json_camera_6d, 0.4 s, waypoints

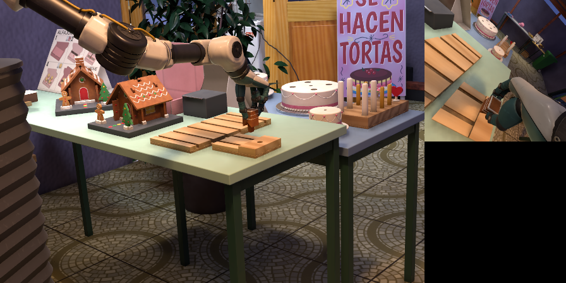R 109 -82 1744, 7 95 29, 66 -27 70, 29, tips 15 24 124, 23 67 126, 6 67 125, -9 40 60, -20 38 54. Base. Camera 536, -7 -96 -29
{"arm": {"position": [0.109, -0.082, 1.744], "rotation": [-0.745, -0.142, 0.652, 0.663, -0.267, 0.699], "gripper": 0.029, "thumb": [0.015, 0.024, 0.124], "index": [0.023, 0.067, 0.126], "middle": [0.006, 0.067, 0.125], "ring": [-0.009, 0.040, 0.060], "little": [-0.020, 0.038, 0.054]}, "base": [0.000, 0.000, 0.000]}

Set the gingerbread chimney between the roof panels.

{"arm": {"position": [-0.009, -0.147, 1.848], "rotation": [-0.745, -0.148, 0.650, 0.663, -0.273, 0.697], "gripper": 0.014, "thumb": [0.017, 0.045, 0.118], "index": [0.022, 0.056, 0.122], "middle": [0.006, 0.057, 0.121], "ring": [-0.009, 0.040, 0.059], "little": [-0.019, 0.038, 0.054]}, "base": [0.000, 0.000, 0.000]}
